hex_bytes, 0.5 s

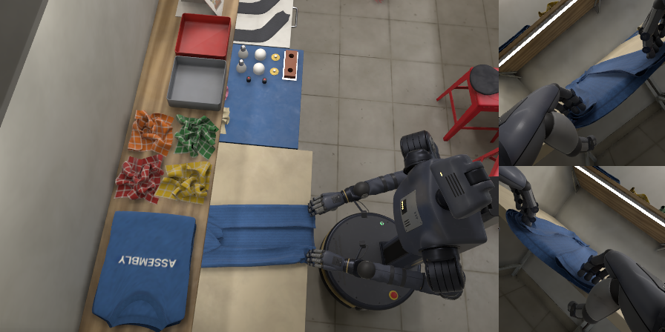R 322 1786 540, -57 80 -18, -77 -59 -24, 46, tips 15 16 124, 21 77 126, 4 78 125, -13 77 121, -27 80 110. L 303 1785 347, -57 80 17, 77 59 -23, 46, tips 15 -16 125, 21 -77 125, 4 -78 125, -13 -78 121, -28 -80 110. Base. Camera 1784, 1 92 39, 100 -1 0

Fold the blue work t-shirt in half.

8058088166977F87FE8CC8008008007F37FD80380E7FB7FD8008008008008008007FE7FB82695A7FF7FE8AB8008008008007FD80E800800800800800800800800800800800800
